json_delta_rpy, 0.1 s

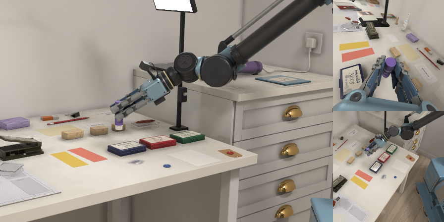R 347 808 100, -18 82 -55, 98 21 0, 25. Camera -1314 484 492, 97 10 -22, 11 -99 3

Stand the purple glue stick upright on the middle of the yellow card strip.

{"arm": {"grip": 0.16}}
